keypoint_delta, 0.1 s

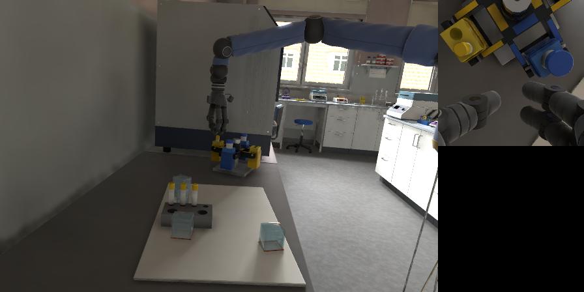R 2 259 1380, 1 100 -4, 49 -4 -87, 22, tips 0 -23 177, 15 21 178, -15 22 178. Base. Camera 463, 2 24 97, 100 -7 0

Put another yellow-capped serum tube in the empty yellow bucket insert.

R494496436497499505502500498t500499500i500501500m500500500 B500500500
